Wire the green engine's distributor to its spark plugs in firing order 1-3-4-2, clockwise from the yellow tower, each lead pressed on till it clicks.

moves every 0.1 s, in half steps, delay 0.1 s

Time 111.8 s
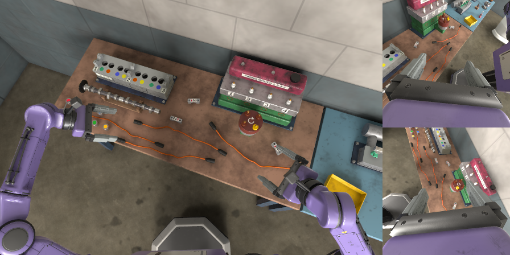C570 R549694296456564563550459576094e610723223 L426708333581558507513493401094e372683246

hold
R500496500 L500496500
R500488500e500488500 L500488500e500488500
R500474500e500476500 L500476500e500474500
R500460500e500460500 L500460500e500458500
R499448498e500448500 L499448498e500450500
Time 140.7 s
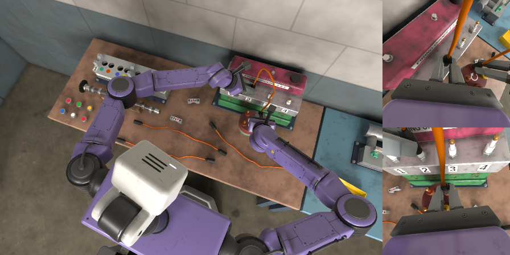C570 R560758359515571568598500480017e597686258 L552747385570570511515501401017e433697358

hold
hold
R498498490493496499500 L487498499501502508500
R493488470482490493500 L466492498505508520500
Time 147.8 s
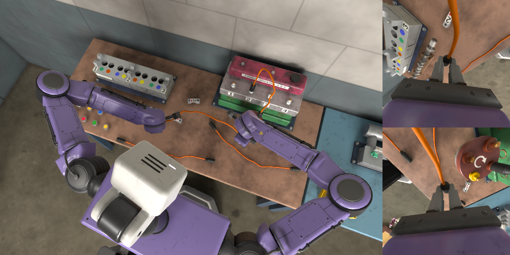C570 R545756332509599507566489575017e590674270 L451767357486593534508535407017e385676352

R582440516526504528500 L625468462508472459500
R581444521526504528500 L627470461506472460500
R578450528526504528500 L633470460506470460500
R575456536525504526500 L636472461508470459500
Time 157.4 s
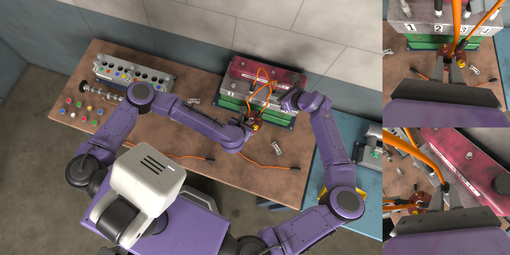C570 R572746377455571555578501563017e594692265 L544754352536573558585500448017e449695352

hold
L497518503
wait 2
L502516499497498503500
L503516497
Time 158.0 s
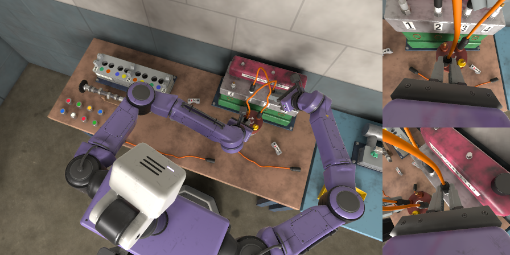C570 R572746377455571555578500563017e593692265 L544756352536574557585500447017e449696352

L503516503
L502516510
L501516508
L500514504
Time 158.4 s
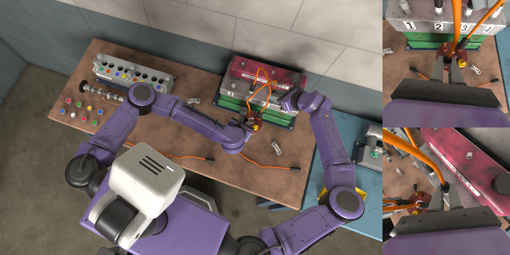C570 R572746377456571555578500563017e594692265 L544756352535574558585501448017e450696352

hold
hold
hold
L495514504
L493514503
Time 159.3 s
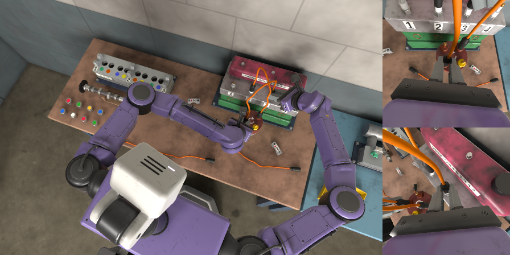C570 R572746377455571555578501563017e594692265 L544756352535573558585500448017e450696352

L498514501
hold
hold
L503514501
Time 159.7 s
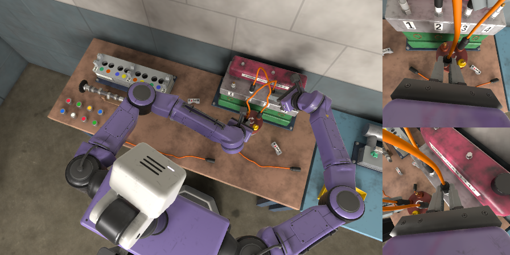C570 R572746377455571555578501563017e594692265 L544756352535573558585500448017e450696352

L507514501
L502514505
L498514510
L497514508
L500514504
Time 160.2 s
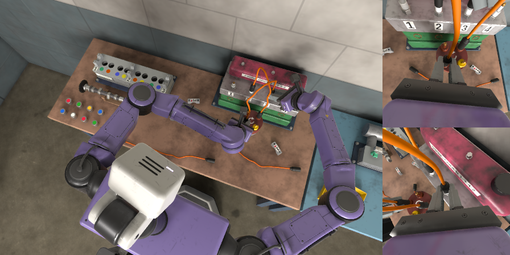C570 R572746377456571555578500563017e594692265 L544756352535574558585501448017e450696352

hold
hold
hold
R503522501 L502522504
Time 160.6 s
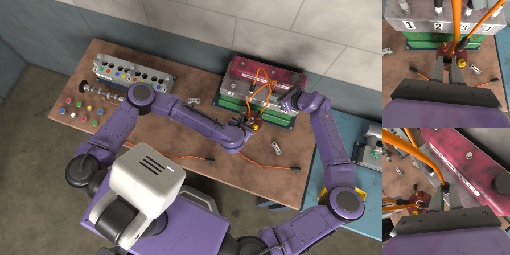C570 R572746377456571555578500563017e594692265 L544756352535574558585500448017e450696352

R503530503495500498500 L501530506495498504500
R505540502493500499500 L501538506494498505500
R505550502 L501546508492500506500
R506558504490500498500 L502552510491500509500
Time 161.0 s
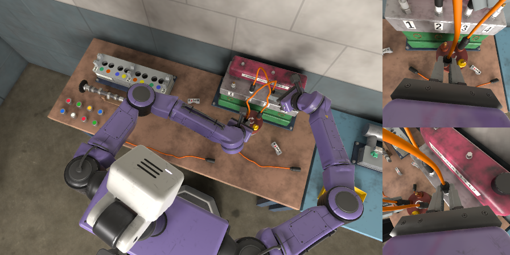C570 R572746377456571555578500562017e593692266 L544757352535573558586500448017e450697352

R508558503 L502552510489500509500
R508560503488500497500 L503554512
hold
hold
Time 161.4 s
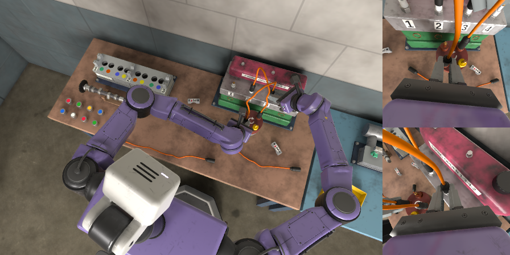C570 R572747377456570556578500562017e593694266 L544757352536573558585500448017e450698352

hold
R505544502489498496500 L502540510491500509500
R503528501492498497500 L503526507494500507500
R501512502495498498500 L502512504495500504500
R498498501497498499500 L501500502499500503500
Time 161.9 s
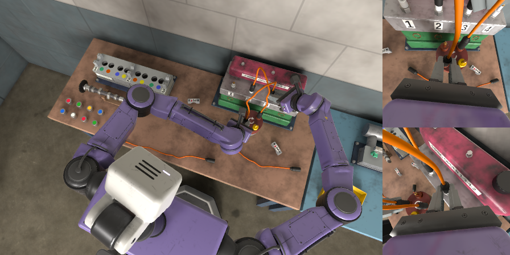C570 R572747377456570556578500562017e593693266 L544757352536572559585499448017e450698352

R497496499 L501498502
R497496499500500500500
hold
hold
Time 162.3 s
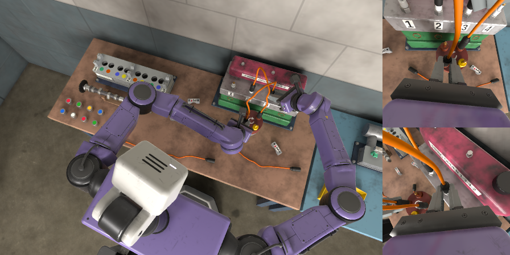C570 R572747377456570556578500562017e594692264 L544757352536573558585500448017e450696352

hold
hold
R499498498500500500500 L499498498
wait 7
R499498498500500500512 L499498498500500500512
hold
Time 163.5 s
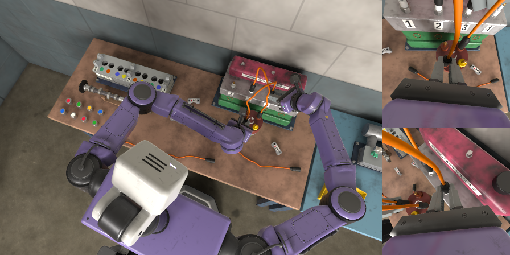C570 R572747377456570556578500562017e594692264 L544757352536573558585500448017e450696352

L497500499
hold
R503502497499498498500 L497502497501502502500
R513494485493494490500 L490494487505512511500
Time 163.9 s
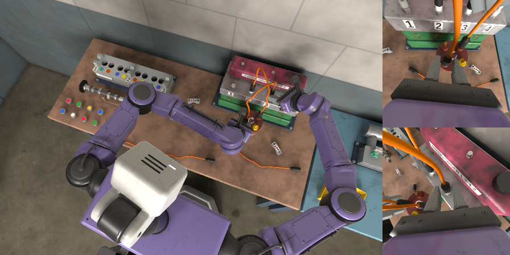C570 R572746377456570556578500562029e594692264 L544757352536573558585500448029e450696352

R524486470489490481500 L481484473507522521500
R533478457486488473500 L473478459507530530500
R538476448485488472500 L468476453503532536500
R541478444485488472500 L465480452501532537500
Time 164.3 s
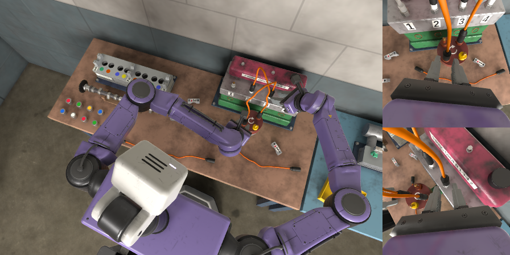C570 R576744372461578549575495566029e595688263 L541754347534575556578511438029e450692353

R545482443485488472500 L463482457499532538500
R544488441485488472500 L464488464501532537500
R543494439485488472500 L464492472501532537500
R540500438483488472500 L465500481501530537500
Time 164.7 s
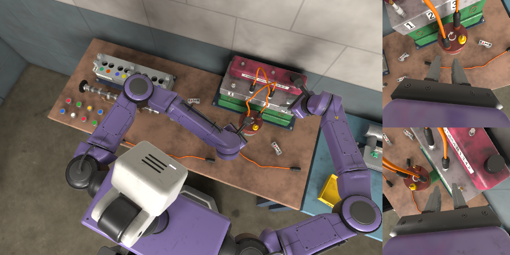C570 R583741363471587540569489572029e597682258 L535752340527581551561527425029e450685353

R540508438483488472500 L466506487499530538500
R536514438483486472500 L467510495499530538500
R536518438485486472500 L468512501499532538500
R534520439485488472500 L468514508501532537500
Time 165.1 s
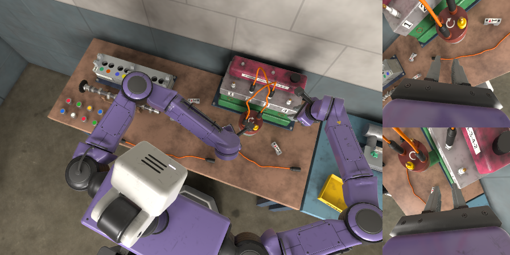C570 R589743352483594531561486578029e598678253 L529752338518586547539538416029e450681353

R532524440485488472500 L470518511501530537500
R530528439484488470500 L470520516501530537500
R528532441484488470500 L471524519499530538500
R526536440482488471500 L471526524499532538500
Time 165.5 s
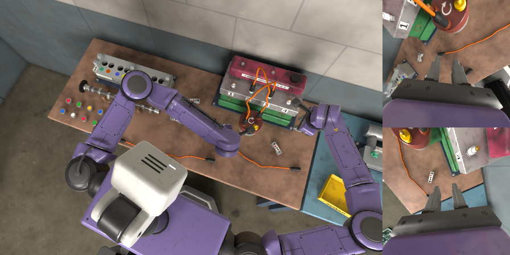C570 R595747342497598522553483583029e599676248 L524755340507589546515544412029e450678352

R523538444482488471500 L473528527499532538500
R521542445482488471500 L474532529501532537500
R520544447484488470500 L474532531501530537500
R518546448484488470500 L474534531501530537500
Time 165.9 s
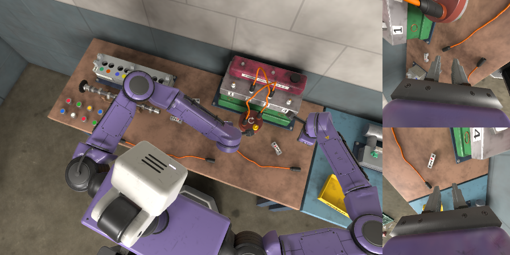C570 R599753333513598513544482588029e599675246 L520760345496589545489545411029e452676351

R517546449482488471500 L477534532500530535500
R516546451482488471500 L478536534500530535500
R514548452482488471500 L479538536500530535500
R513550455484488470500 L479540536499532538500
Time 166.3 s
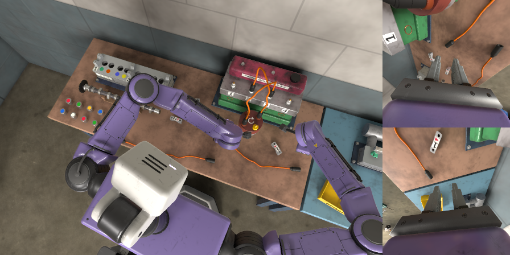C570 R602761324529596505534485593029e599675245 L516766350486587547465540416029e455677350

R511552456484488470500 L481540537499532538500
R510552458484488470500 L484540533499532538500
R509552461482488471500 L487542534501530537500
R510552463483488472500e493516538 L489542534501530537500
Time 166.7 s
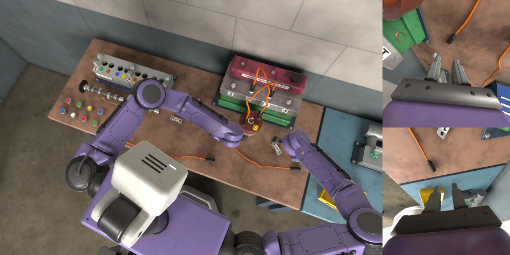C570 R604770317545589499526488596029e599675249 L513773356476583551442530424029e459679347

R509552465483488472500 L491544533500530535500
R508552470483488472500 L494544531498530536500
R507554473484488470500 L497546528498530536500
R505554478484488470500 L501546526499530538500
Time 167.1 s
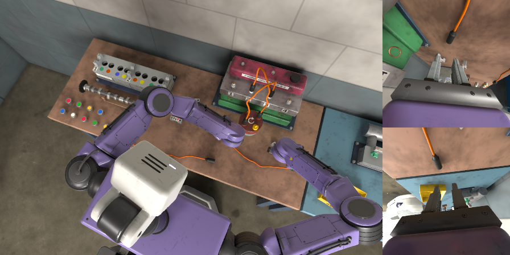C570 R605779311559581494517494598029e597678255 L512780362468577555425516436029e465683343

R504550480486488473500 L502542523498528536500e528552470
R503534488490492483500 L502530514500520524500
hold
R501504497498498496500
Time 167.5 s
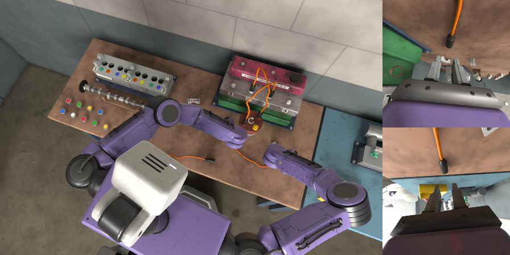C570 R606786308570571492511500599029e594682265 L512787365463571560415500447029e470691338

hold
hold
hold
hold
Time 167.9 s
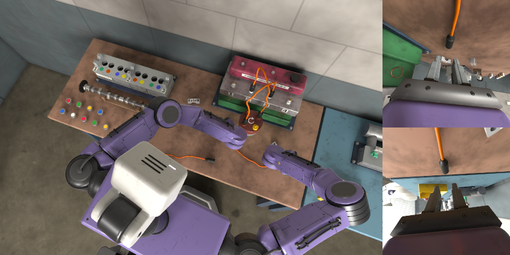C570 R606786308571570493510500599029e593682266 L512787365463571560415500448029e470692338

R498498501
L497498499
hold
L497498499
hold
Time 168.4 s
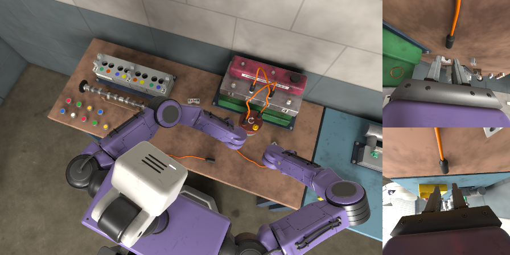C570 R606786308571570493510500599029e593682266 L512787365463571560415500448029e470692338

hold
R499526503500502500500 L496522502498496501500e496526500
R497550508 L495546504498494501500e494554496
R497564508 L494562505498494501500
R496560506 L497560503
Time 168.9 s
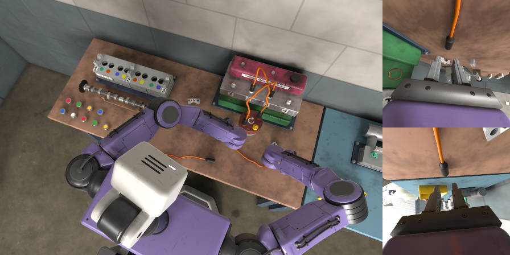C570 R606789308571570492511500599029e593685268 L511789365462571559416500446029e469695338

R498546501 L498546501500498500500
R497534499501500502500 L499534498
R499520498
hold
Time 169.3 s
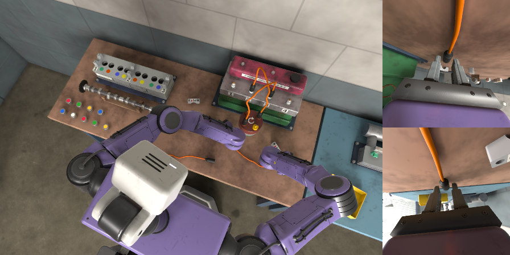C570 R606798309571570492511500599029e591691271 L511798366461571558417499445029e469704335

L500502500
hold
hold
hold
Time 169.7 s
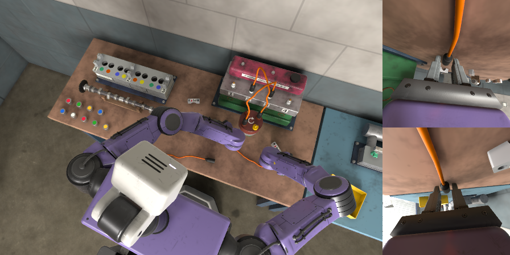C570 R606799309570571492511500599029e590692271 L511799366461571558417499445029e470705335

hold
R500498500500500500471 L500500500500500500471
hold
R500500500
hold
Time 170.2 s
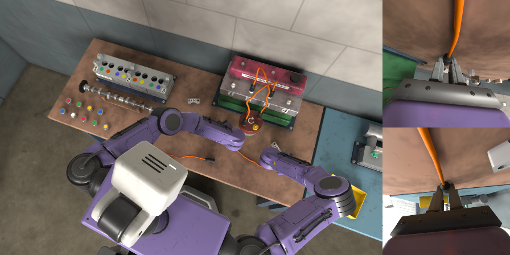C570 R606799309570571492511500599017e591692271 L511799366461571558417499445017e470705335

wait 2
R495476502505504511500 L502478495498496486500
R490452502512510523500 L502454490495494469500
R488426503519514533500 L503426488491488456500
R488416503521516537500 L502414484488486453500
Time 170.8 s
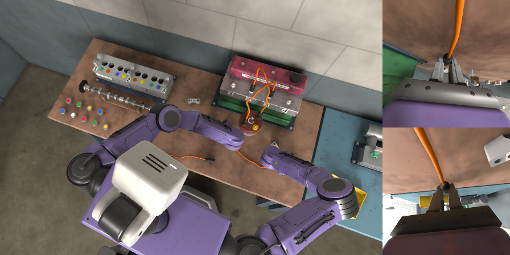C570 R605797310566574492513498599017e592689268 L511797365464574557417504444017e468701338

R490410507521516537500 L499410483484484455500
R495410513521516537500 L497412484482482455500
R498414521522516539500 L495420485481482458500
R501420528522516539500 L495426485481480458500
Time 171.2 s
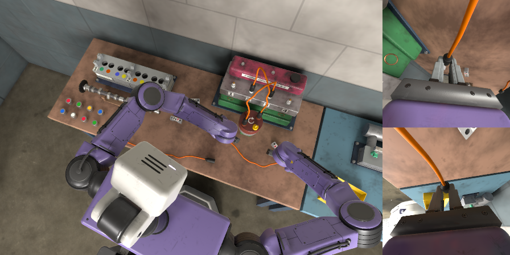C570 R604784310551586496522491597017e599681251 L511785363479584550424519438017e454687350

R503426536522516539500 L495434485479480459500
R502430543521516537500 L499440483479480459500e403492533
R502434548519516538500 L502446486478480460500
R501438552519516538500 L505452487478478460500
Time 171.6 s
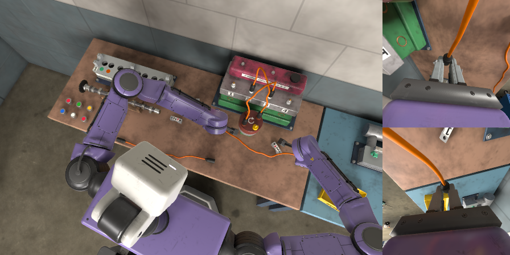C570 R604769316529596505535485592017e600678239 L510771360498593537439529426017e439682357

R501440556521516537500 L509456491478478461500
R500444559522516539500 L515458493478478461500
R499446562522516539500 L522460495478478461500
R500448564522516539500 L525462498477476462500
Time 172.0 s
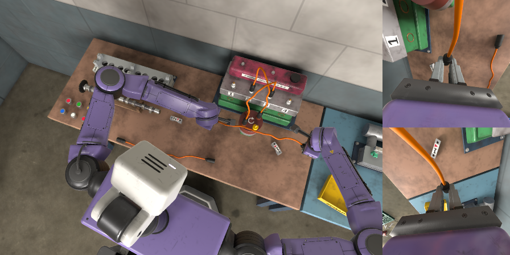C570 R604759325508599514547483587017e600678237 L512763358516595526456531416017e425684360

R499450566521516537500 L531466501477476462500
R497452567521516537500 L535468504477476462500
R495456568521516537500 L538470507477476462500
R493458569519516538500 L541472508477474462500
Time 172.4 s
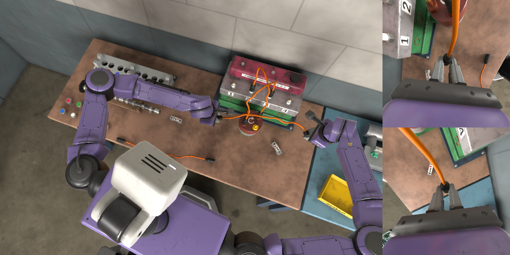C570 R604751336489596526558485580017e600678240 L517757358533593517475526407017e417688361

R492460569521516537500 L546474510477474462500
R490462570522516539500 L549476511478474461500
R486466567522516539500 L551478512478474461500
R484470566520518539500 L554480513479474463500
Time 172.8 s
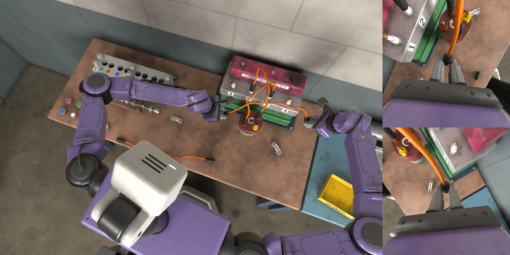C570 R602744347472588538568490573017e600680245 L524753359550586511494516402017e413694360

R481474565519518538500 L557484514479474463500e502552490
R479478562518516536500 L557486514480474465500
R485486544515512524500 L542492510486482473500
hold
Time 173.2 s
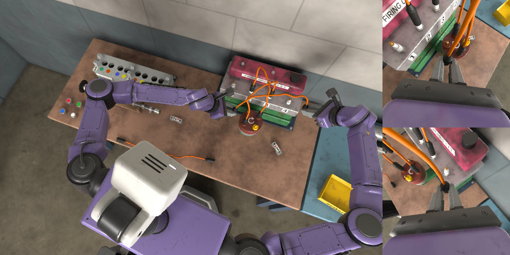C570 R600739358458575551576498565017e599683251 L533750361566575510511504401017e413702359

hold
hold
hold
hold
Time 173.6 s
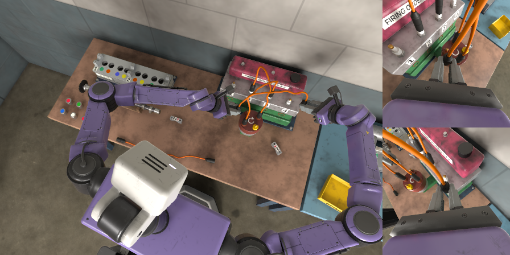C570 R599739361456571555578500563017e599685252 L536749362570571510515500401017e414704358

R476502524 L531506506
R457506546501498502500 L561510510501498497500
R447510557 L575514510
R459516551 L561518510
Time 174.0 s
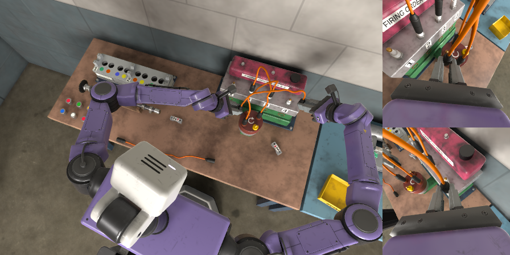C570 R595739364456571555578500563017e598685254 L540750362570571510515500401017e418705358

R476518530 L537520505
R486520513 L516520502
R496522502 L504522498
R500524500497500499500 L500526500500500500500
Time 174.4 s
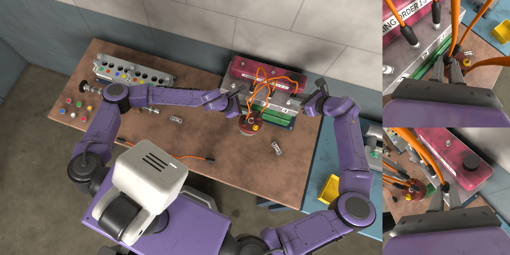C570 R590742370455570555577500563017e596686260 L548753364571570511516500401017e425707357

R503530501 L501530502499500503500
R503532501495500498500 L500530504498500505500
R503526501 L500522504
R501522502
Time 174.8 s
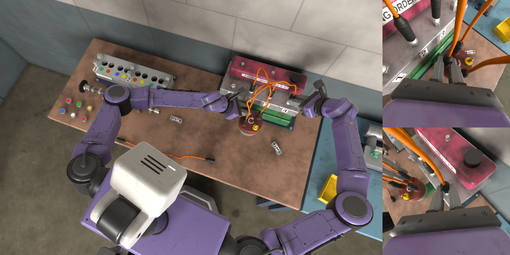C570 R591745370455571555578500563017e596688261 L548757364570570511516500401017e426708356

hold
hold
R503524501 L500518504497500503500
R503530503495500498500 L500524504
R503538503 L501532506496498506500
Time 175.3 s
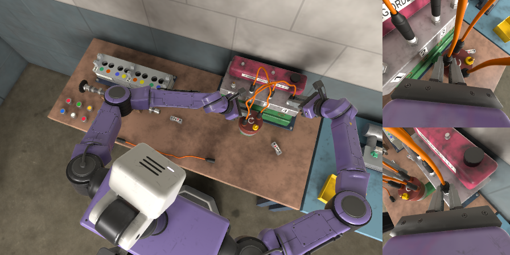C570 R591746370455571555578500563017e595688261 L548758364570571511516500401017e427708356

R505544502492500497500 L501538506497498508500
R506552504 L501542508
R506558504490498498500 L501548508496500511500
R508562503488498497500 L500548509
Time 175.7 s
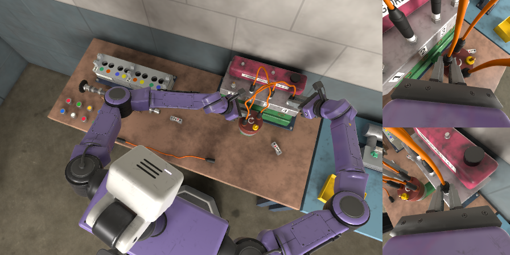C570 R591747370455570555578500563017e595689262 L548760363570571511516499401017e427709356

R508564503 L500554511494498511500
L500556511
hold
hold
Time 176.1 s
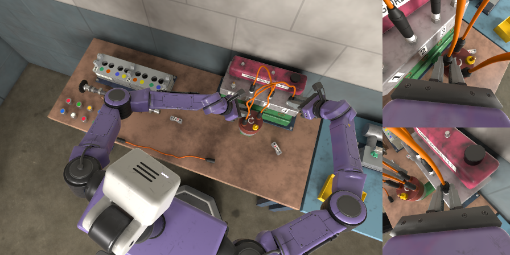C570 R591747370455570556578499563017e594690263 L548760363571570512516500401017e428710356

R506548504488500499500 L501542508494500511500
R503532501491500500500 L500528504496500506500
R500514500496500500500 L499512503497500503500
R497500499498500501500 L498500501498500501500e487504501
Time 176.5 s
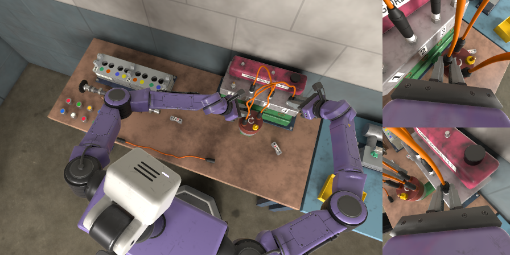C570 R591747370455570556578499563017e595690263 L548760363571569512516500401017e427710356

R497496499 L500498500500500500500
hold
hold
hold
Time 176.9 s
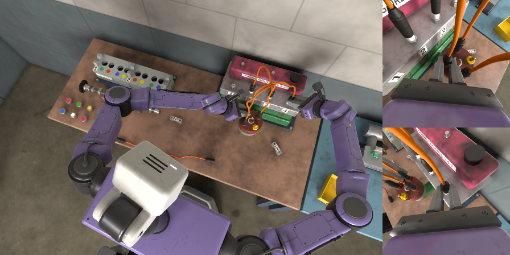C570 R591747370455570555578500563017e596689260 L548760363571570511516500401017e425710356

hold
hold
R499498498500500500500
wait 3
R499498498500500500512 L499498498499500498512
